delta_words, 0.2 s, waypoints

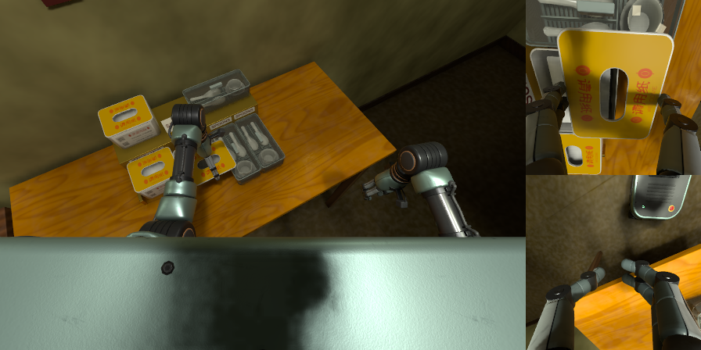R 360 689 249, -1 100 0, -99 -1 -10, 23, tips 0 -20 146, 12 19 147, -12 19 147. L -193 710 380, 0 100 -1, 49 -1 -87, 126, tips 0 72 146, 12 -72 147, -12 -72 147. Base. Head 0 65. Camera 834, 0 91 42, 100 0 0

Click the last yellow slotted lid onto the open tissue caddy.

R right 0 tipaway 0 close 1t500499500i500500500m500500500 L left 5 down 2 away 5 close 14t500490503i500508503m500508503 B500500500
